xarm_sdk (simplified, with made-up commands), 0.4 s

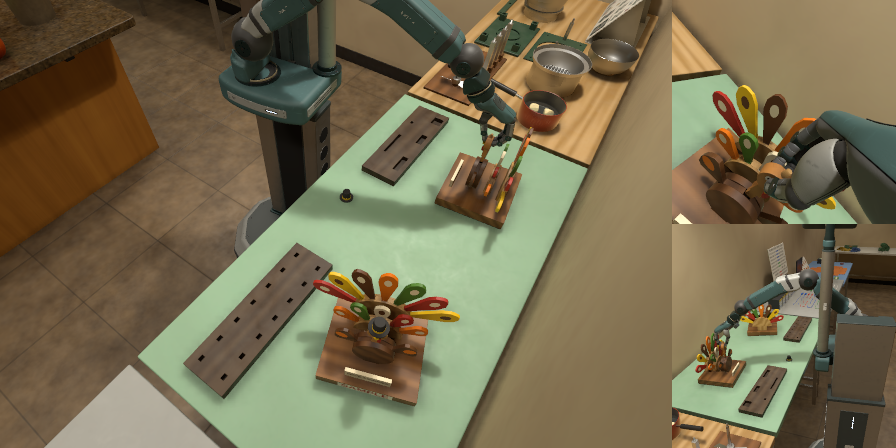R -14 700 202, -2 1 -100, -5 100 1, 11, tips 15 34 124, 20 60 125, 4 59 125. Base. Camera 922 719 920, -54 -28 -80, -47 88 1
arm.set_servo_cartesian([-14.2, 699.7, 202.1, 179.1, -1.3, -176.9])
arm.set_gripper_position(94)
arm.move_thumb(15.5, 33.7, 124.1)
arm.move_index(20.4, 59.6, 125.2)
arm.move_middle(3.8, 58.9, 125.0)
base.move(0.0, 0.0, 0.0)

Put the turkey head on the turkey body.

arm.set_servo_cartesian([-14.5, 700.2, 194.9, 179.1, -1.2, -176.9])
arm.set_gripper_position(0)
arm.move_thumb(17.4, 51.9, 117.8)
arm.move_index(20.3, 48.1, 121.5)
arm.move_middle(4.1, 52.8, 122.3)
